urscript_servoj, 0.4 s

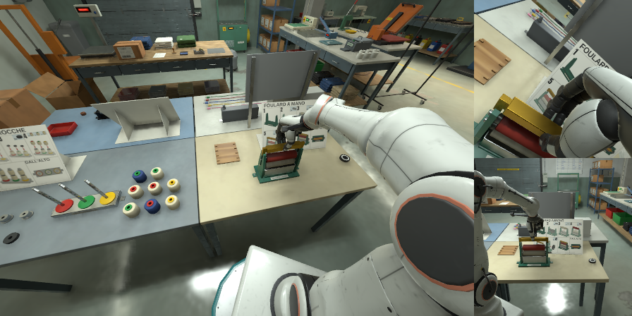R joints -9 1 113 13 37 -48, 603 148 1032, 3 -2 -100, 86 50 2, 22, tips 21 46 176, 33 89 178, 8 90 178, -15 61 79, -31 60 72. Torso joints 477. Base. Camera 17 182 1542, 63 21 -74, 32 -95 0
servoj([-0.1517, 0.0104, 1.9739, 0.2348, 0.6452, -0.8294])
rq_move(214)
set_thumb([0.021, 0.046, 0.176])
set_index([0.033, 0.089, 0.178])
set_middle([0.008, 0.090, 0.178])
set_ring([-0.015, 0.061, 0.079])
set_little([-0.031, 0.060, 0.072])
set_torso([0.477])
set_base([0.000, 0.000, 0.0000])

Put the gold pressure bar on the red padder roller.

servoj([-0.1514, 0.0273, 2.0095, 0.2870, 0.5870, -0.8564])
rq_move(242)
set_thumb([0.025, 0.077, 0.164])
set_index([0.031, 0.072, 0.172])
set_middle([0.008, 0.074, 0.171])
set_ring([-0.014, 0.060, 0.079])
